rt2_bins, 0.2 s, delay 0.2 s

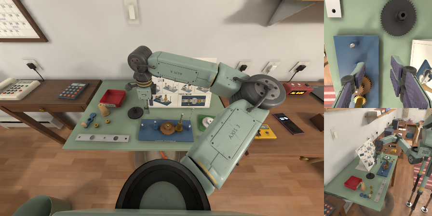R 601 78 128, 1 0 -100, 100 -2 1, 46. Base. Head 1 49. Camera 234 1 542, 66 1 -75, 1 -100 0

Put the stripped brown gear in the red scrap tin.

0 111 100 118 128 128 128 152 128 128 128 128 128
